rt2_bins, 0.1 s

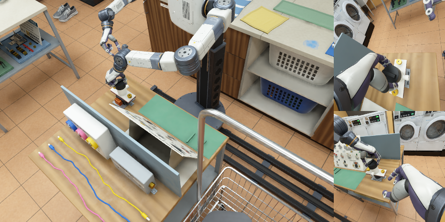R 461 -217 182, -10 70 -71, 99 14 0, 22, tips 15 21 124, 15 72 125, 7 44 74, -10 41 66, -22 39 60. L 573 -37 138, -15 6 -99, -69 70 15, 52, tips 16 -11 125, 24 -78 125, 6 -78 125, -10 -42 56, -22 -42 51. Base. Camera 958 924 1146, -35 -50 -79, -75 66 -8

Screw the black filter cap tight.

0 128 128 128 128 128 128 198 128 128 128 128 128 128 128 128 128 128 128 128 128 128 128 128 127 128 130 128 96 157 128 128 128 128 128 128 127 129 128 128 128 128 128 128 128 128 128 128
